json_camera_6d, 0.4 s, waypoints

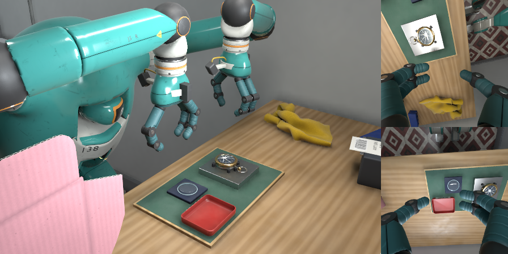R -39 30 760, -1 90 44, 61 -35 71, 54, tips 0 -36 135, 12 35 135, -12 35 135. L 101 -45 928, -1 90 44, -58 -37 73, 55, tips 0 37 135, 12 -35 135, -12 -35 135. Base. Camera 501, 2 -90 -44
{"right": {"position": [-0.039, 0.030, 0.760], "rotation": [-0.792, -0.280, 0.542, 0.610, -0.345, 0.713], "gripper": 0.054, "thumb": [0.000, -0.036, 0.135], "index": [0.012, 0.035, 0.135], "middle": [-0.012, 0.035, 0.135]}, "left": {"position": [0.101, -0.045, 0.928], "rotation": [-0.817, 0.246, -0.521, -0.576, -0.370, 0.729], "gripper": 0.055, "thumb": [0.000, 0.037, 0.135], "index": [0.012, -0.035, 0.135], "middle": [-0.012, -0.035, 0.135]}, "base": [0.000, 0.000, 0.000]}

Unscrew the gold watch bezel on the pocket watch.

{"right": {"position": [-0.046, 0.067, 0.733], "rotation": [-0.793, -0.282, 0.541, 0.610, -0.353, 0.710], "gripper": 0.054, "thumb": [0.000, -0.036, 0.133], "index": [0.012, 0.035, 0.134], "middle": [-0.012, 0.035, 0.134]}, "left": {"position": [0.090, 0.019, 0.885], "rotation": [-0.995, 0.035, -0.091, -0.097, -0.434, 0.896], "gripper": 0.055, "thumb": [0.000, 0.036, 0.133], "index": [0.012, -0.036, 0.135], "middle": [-0.012, -0.036, 0.135]}, "base": [0.000, 0.000, 0.000]}
